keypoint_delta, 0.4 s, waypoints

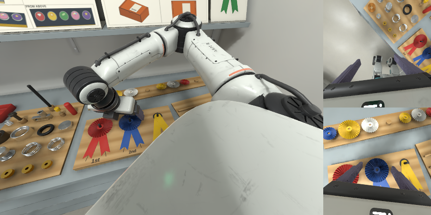R -143 361 299, 4 90 43, 99 0 -10, 109. L -367 168 -43, 0 100 0, 35 0 94, 128. Base. Head -52 46. Camera 416, 0 72 70, 100 0 0

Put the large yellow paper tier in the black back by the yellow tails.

R460480550 L500500500500502498499500499 B500500500 E500500
